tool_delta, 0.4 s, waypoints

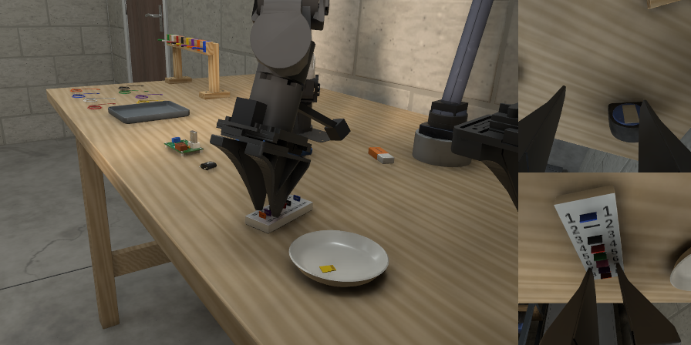R 16 235 514, -24 93 -28, 77 1 -64, 24. L 236 144 296, 1 100 4, 64 2 -77, 75. Camera 260, 1 35 94, 100 -2 0

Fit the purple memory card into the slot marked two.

R500500500500500500482 L500500500
